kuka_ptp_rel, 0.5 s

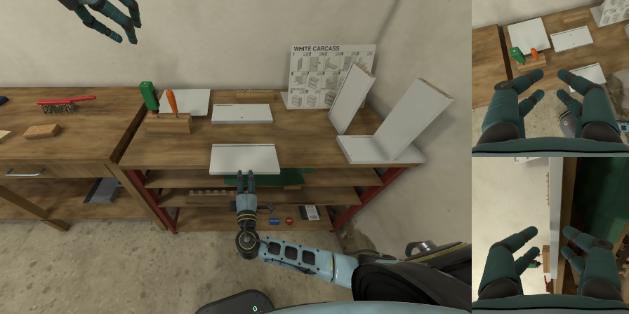R joints 3 28 -57 106 -75 -73 -83, 479 -154 17, 96 -26 0, 0 0 -100, 36, tips 19 -26 131, 19 26 131, -19 25 131, -19 -26 131. L joints 101 11 -42 58 -118 100 -83, 627 79 445, 52 -31 -79, -52 -86 0, 20, tips 19 18 131, 19 -18 131, -19 -18 131, -19 18 131. Torso joints 682. Base. Head -16 48. Camera 130 -22 541, 65 -18 -74, -27 -96 0

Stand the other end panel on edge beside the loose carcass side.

R: PTP_REL {A1 4.39, A2 -1.24, A3 2.49, A4 -5.53, A5 3.33, A6 4.40, A7 0.91}
L: PTP_REL {A1 -0.01, A2 0.02, A3 0.01, A4 0.07, A5 0.01, A6 0.03, A7 0.04}
